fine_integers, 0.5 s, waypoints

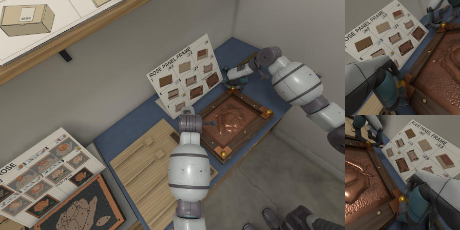R 755 -191 846, 2 4 -100, 75 66 4, 9, tips 24 37 132, 27 78 134, 9 55 87. L 712 138 846, 5 1 -100, -93 36 -4, 9, tips 25 -37 132, 26 -79 135, 9 -54 87. Base. Camera 341 328 1607, 52 -16 -84, -52 -84 -16
75459,-19130,84642,12908,28562,677,931,2387,3662,13248,2650,7804,13423,895,5461,8705,71186,13796,84575,-17521,25521,-311,863,2463,-3713,13243,2644,-7855,13458,890,-5377,8732,0,0,0

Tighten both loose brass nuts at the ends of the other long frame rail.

75304,-19370,84628,22908,20920,500,0,2483,4089,13118,2713,7440,13282,896,5452,8048,71348,13536,84698,-6114,30682,-748,0,2452,-4198,13056,2714,-7325,13266,891,-5422,8058,12,11,1
